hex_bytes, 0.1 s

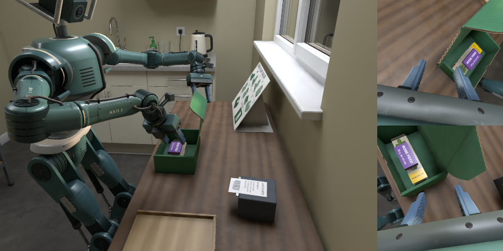R -57 441 857, 35 83 43, 90 -17 -41, 54. L 55 420 1212, 13 78 -61, -90 -18 -41, 54. Base. Camera 618, -1 41 91, 100 2 0

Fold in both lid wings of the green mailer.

82F8B47F988386188F817800800800800800800824800800800
